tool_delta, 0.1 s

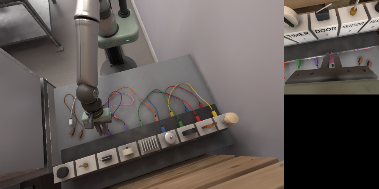R -176 675 83, 10 85 -52, -98 0 -20, 13. Camera 804, 0 93 37, 100 0 0

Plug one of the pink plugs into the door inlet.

R530494518505501493487
